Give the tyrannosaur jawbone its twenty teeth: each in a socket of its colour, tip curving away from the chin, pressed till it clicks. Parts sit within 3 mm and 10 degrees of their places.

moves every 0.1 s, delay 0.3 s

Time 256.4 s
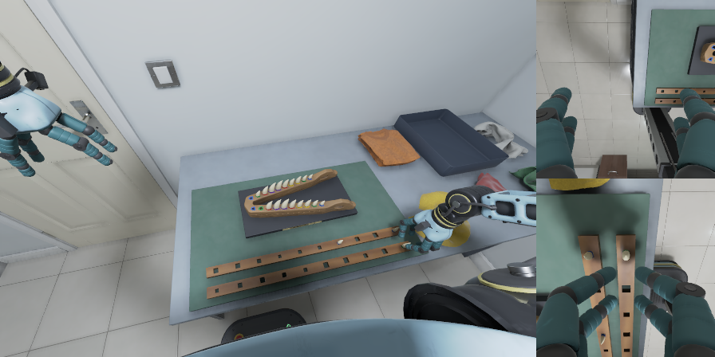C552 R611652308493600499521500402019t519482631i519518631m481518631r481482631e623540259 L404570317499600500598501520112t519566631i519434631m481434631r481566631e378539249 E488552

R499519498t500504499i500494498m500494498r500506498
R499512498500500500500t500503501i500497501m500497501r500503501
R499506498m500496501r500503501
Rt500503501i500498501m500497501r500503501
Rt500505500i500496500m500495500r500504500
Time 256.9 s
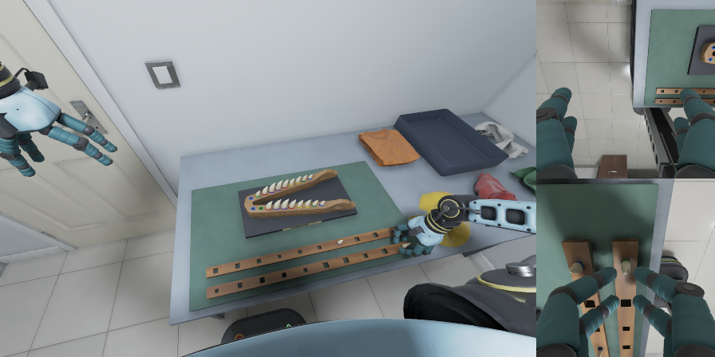C552 R611664308487599496521498402016t519484630i519516630m481516631r481485630e623549263 L404570317499600500598501520112t519566631i519434631m481434631r481566631e378538249 E488552

Rt500506500i500495500m500494500r500505500
Rt500501500i500499500m500495500r500505500
Ri500500499m500495500r500505500
Rt500506498i500492497m500495498r500504498
Rt500510495i500486494m500490494r500510494
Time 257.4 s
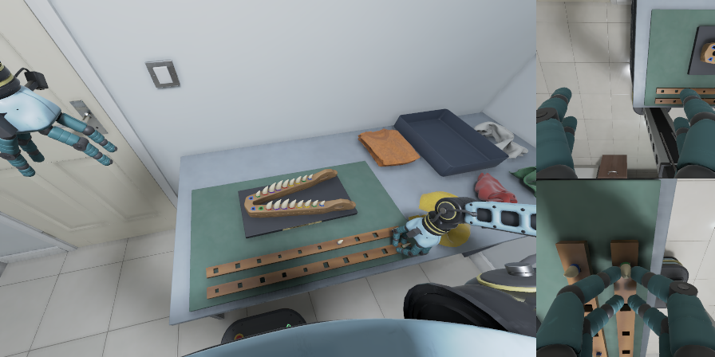C552 R611665308487599495521498402007t519489632i519512632m481509631r481491631e623551263 L404570317499600500598501520112t519566631i519434631m481434631r481566631e378539249 E488552

Rt500513494i500481492m500485491r500515491
R500498499r500514492
R500489499r500513493
R499478499
R492461501
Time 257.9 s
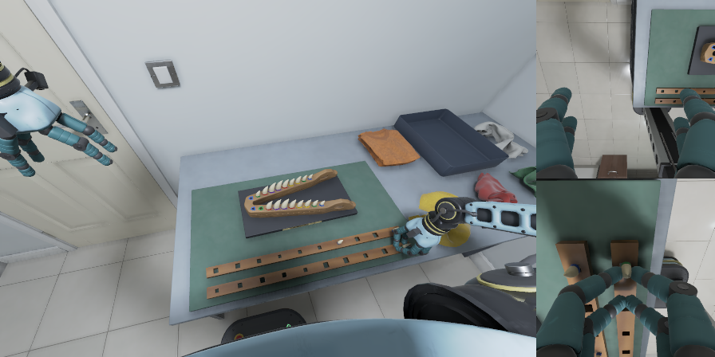C552 R611665308487599495521498402005t519491631i519512631m481506630r481494630e623551263 L404570317499600500598501520112t519566631i519434631m481434631r481566631e378538249 E488552

R484447503e501470482
R467439507e499470484
R451439511500500499500e499479488
R433452514e499498502
R420467518e501521514
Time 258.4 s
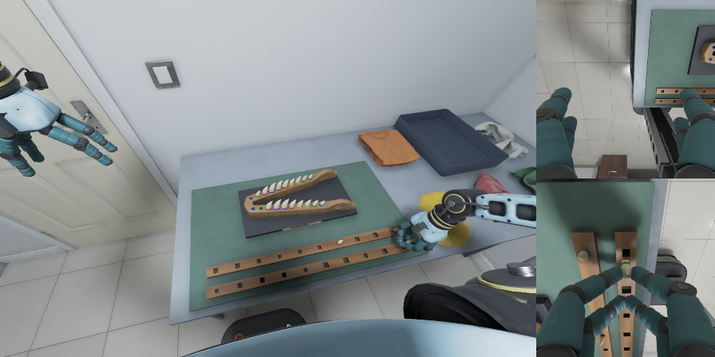C552 R609656309488599496521498402005t519491631i519512631m481505630r481494630e623543260 L404570317499600500598501520112t519566631i519434631m481434631r481566631e378538249 E488552

R413483520501499500500
R410492521
R410498521501500499500
R410499521
R410499521502500499500
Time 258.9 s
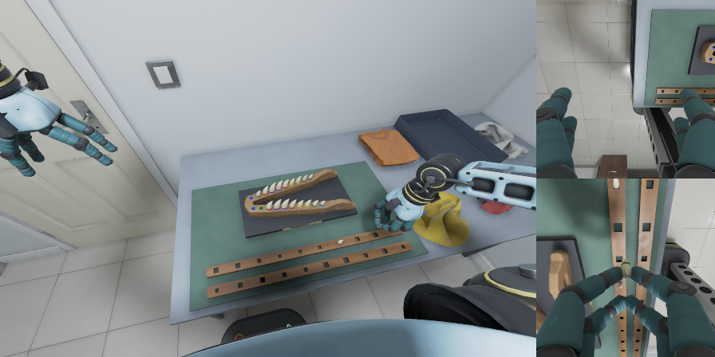C552 R581635316489599496521498402005t519491631i519512631m481505630r481494630e623544261 L405570317499600500598501520112t519566631i519434631m481434631r481566631e378539249 E488552

R409499520
R409499520e434550553
R409499519501500500500e426537550
R409499519501500499500
R411500518
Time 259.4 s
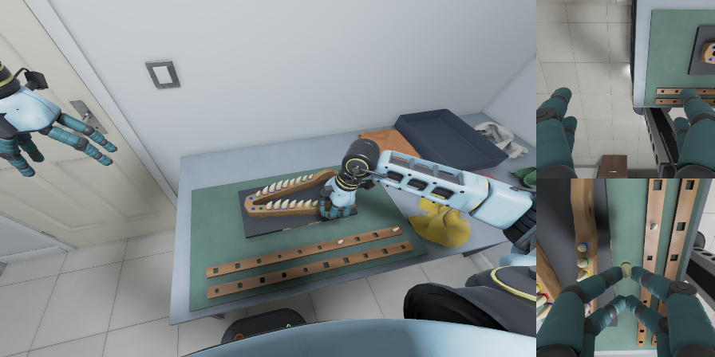C552 R542635325491600497522499402005t519491631i519512631m481505630r481494630e609575283 L405570317499600500598501520112t519566631i519434631m481434631r481566631e378538249 E488552

R420502516502499499500
R432506514
R450517510t500510496
R468529506
R484533503
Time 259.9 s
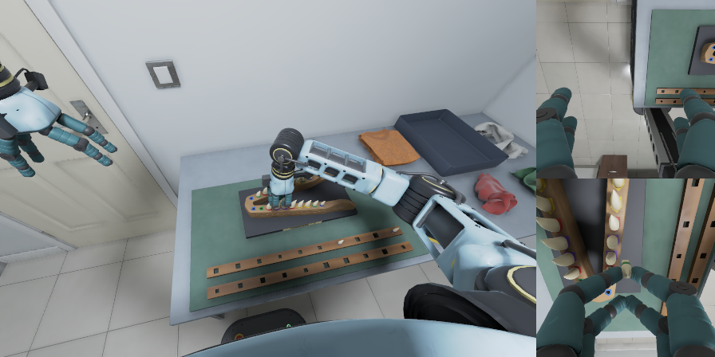C552 R503635334493600497522498402005t519491631i519512631m481505630r481494630e576587302 L405570317499600500598501520112t519566631i519434631m481434631r481566631e379539248 E488552

R495529501
R501518500
hold
R502503499
hold
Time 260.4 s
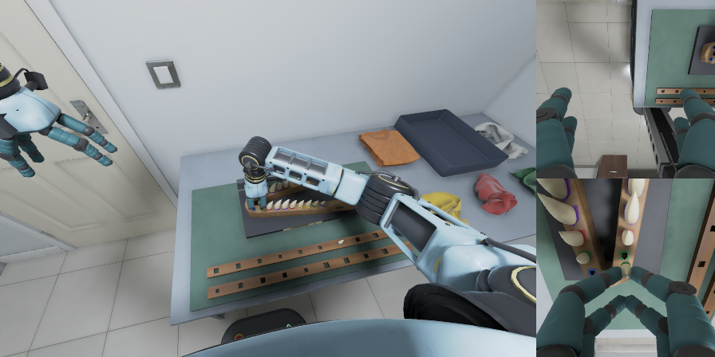C552 R489645337494600498522499403005t519490631i519511631m481505630r481494630e561589304 L405570317499600500598501520112t519566631i519434631m481434631r481566631e379539248 E488552

hold
hold
hold
R503499499
hold
hold
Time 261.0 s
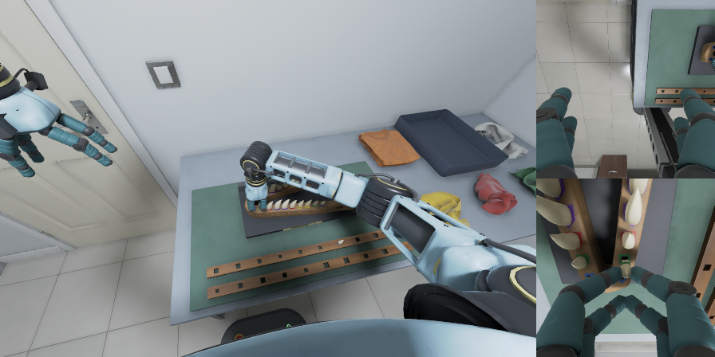C552 R489647337493600498522500403005t519490631i519511631m481505630r481494630e561590303 L405570317500600500598500520112t519566631i519434631m481434631r481566631e379539248 E488552

hold
hold
R502501500498500501500
R502502501497500502500
R502506501
R501508501
